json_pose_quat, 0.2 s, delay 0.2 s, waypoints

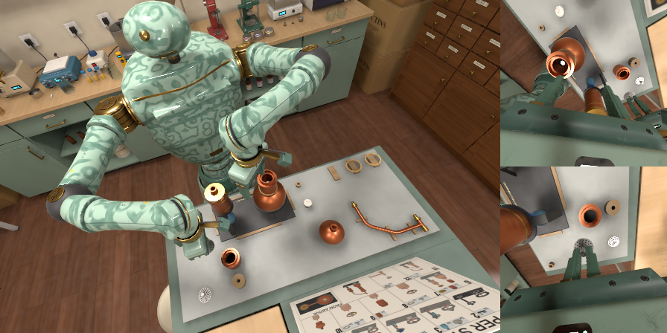R 533 -166 180, 0 -1 -100, 98 -19 1, 11. L 487 29 277, -1 -1 -100, 56 -83 0, 73. Base. Camera 779 -60 804, -54 16 -83, 47 88 -13
{"right": {"position": [0.533, -0.166, 0.180], "rotation": [0.005, 0.773, 0.635, -0.002], "gripper": 0.011}, "left": {"position": [0.487, 0.029, 0.277], "rotation": [0.003, 0.957, 0.290, -0.005], "gripper": 0.073}, "base": [0.000, 0.000, 0.000]}

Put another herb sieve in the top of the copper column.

{"right": {"position": [0.519, -0.124, 0.271], "rotation": [0.004, 0.773, 0.634, -0.003], "gripper": 0.006}, "left": {"position": [0.532, 0.121, 0.272], "rotation": [0.001, 0.957, 0.290, 0.000]}}
